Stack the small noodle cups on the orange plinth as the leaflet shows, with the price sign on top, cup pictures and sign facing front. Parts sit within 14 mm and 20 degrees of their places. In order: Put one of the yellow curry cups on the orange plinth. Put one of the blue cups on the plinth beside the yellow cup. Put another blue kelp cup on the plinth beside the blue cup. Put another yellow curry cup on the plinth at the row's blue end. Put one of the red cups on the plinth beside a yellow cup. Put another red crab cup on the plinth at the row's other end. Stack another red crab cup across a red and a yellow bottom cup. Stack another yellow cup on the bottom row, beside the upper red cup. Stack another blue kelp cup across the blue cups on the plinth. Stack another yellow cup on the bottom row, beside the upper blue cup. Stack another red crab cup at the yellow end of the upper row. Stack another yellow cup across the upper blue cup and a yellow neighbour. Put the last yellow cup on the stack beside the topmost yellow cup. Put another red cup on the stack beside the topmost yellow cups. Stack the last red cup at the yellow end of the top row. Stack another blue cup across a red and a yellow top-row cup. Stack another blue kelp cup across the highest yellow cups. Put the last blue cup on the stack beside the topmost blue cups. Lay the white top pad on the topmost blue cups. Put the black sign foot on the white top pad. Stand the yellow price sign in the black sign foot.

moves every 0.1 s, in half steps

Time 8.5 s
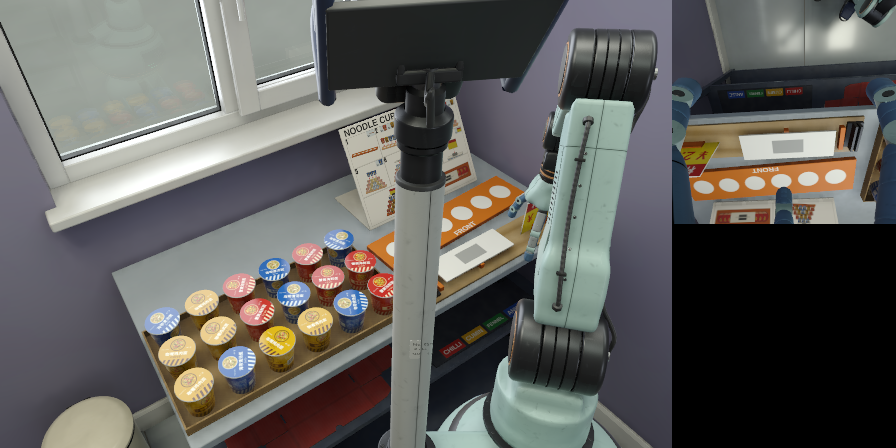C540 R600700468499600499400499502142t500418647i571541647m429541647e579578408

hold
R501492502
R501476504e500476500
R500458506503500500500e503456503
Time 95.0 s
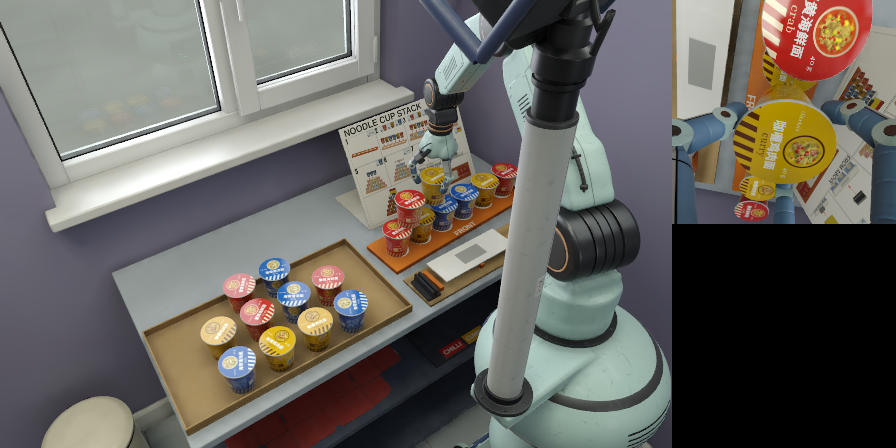C540 R554710533500600500465500594069t500458647i538521646m464521646e570585474

hold
hold
hold
R500518500
R500536500
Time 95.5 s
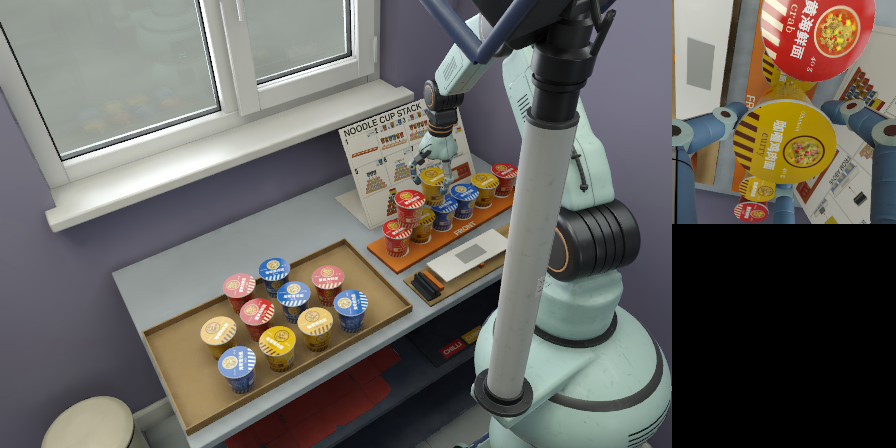C540 R554711533500600500465500594069t500458647i538521646m464521646e570586474

R498538501
R498528501
R500518500
R502510499
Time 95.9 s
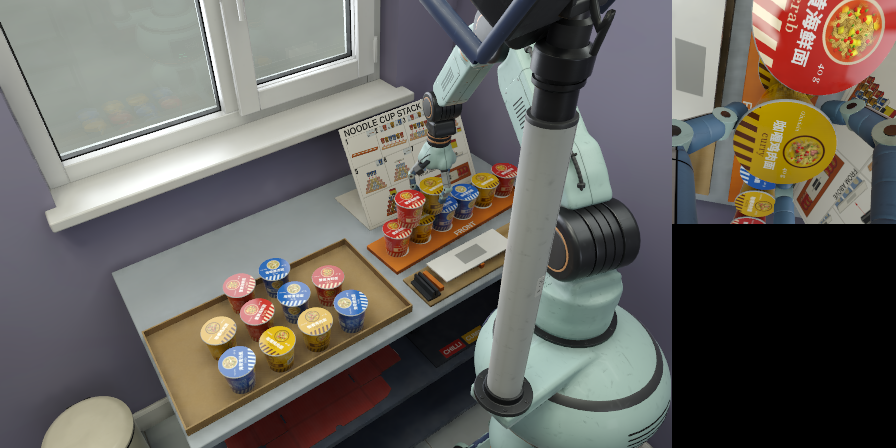C540 R554717534500600500465500594069t500458647i538521646m464521646e569590478

hold
hold
R500500500m510492498
hold
Rt500508498i490494498m508494498
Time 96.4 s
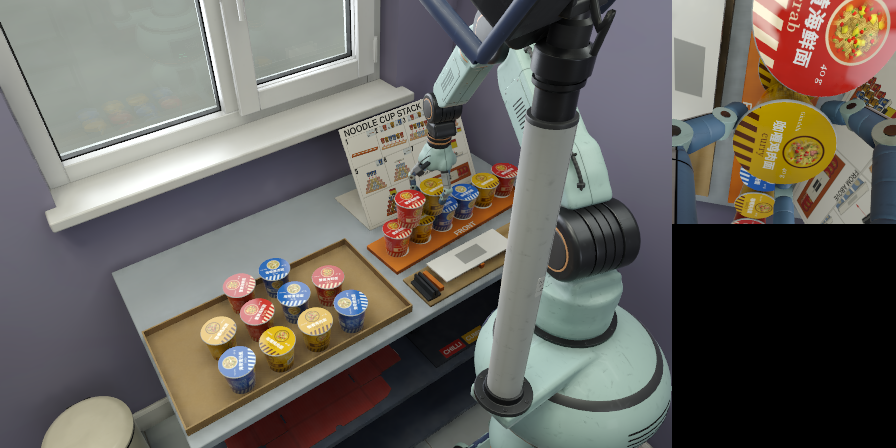C540 R554718533500600500465500594069t500457647i538521646m464520646e569590478

Rt500503500i497498500m503498500
Rt500499500i501500500m500501500
Rt500497500i503501500m498502500
Rt500495500i505502500m496503500
Rt500489500i509506500m490506500
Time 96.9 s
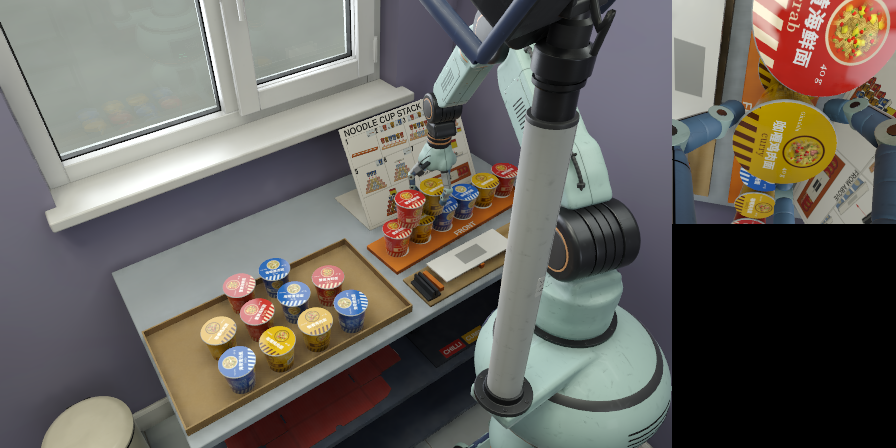C540 R554718533500600500465500594077t500453647i541523647m461522647e569590478

Rt500491500i507505500
Rt500495500i504503500m494504500
hold
hold
R500496500
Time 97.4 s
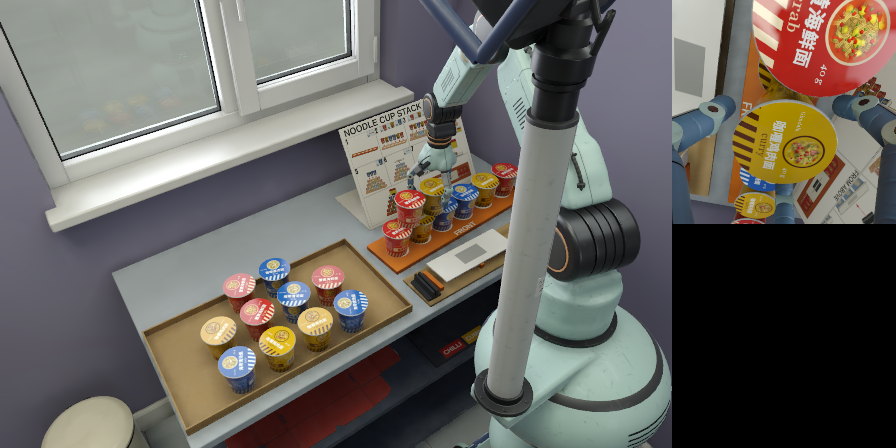C540 R554718533500600500465500594091t500446647i547527647m454527647e569590478

R499478498
R496458495
R484452485
R471460473500498500500
